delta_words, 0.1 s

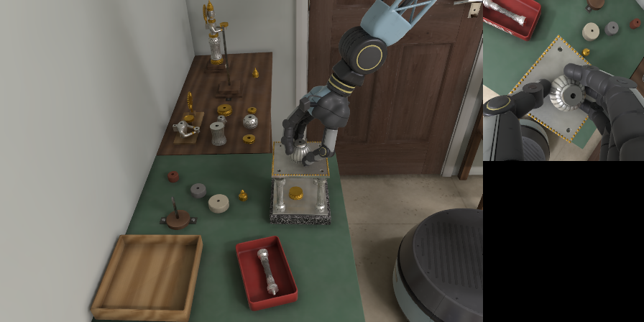R 98 613 795, -47 88 -7, -50 -20 84, 48, tips 0 -30 175, 30 9 173, 0 41 178, -30 34 178. Camera 808, -5 62 78, 100 8 0

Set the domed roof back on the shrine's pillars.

R right 1 down 4 near 1 tipaway 0 close 14t500529489i500500500m500477494r500476493
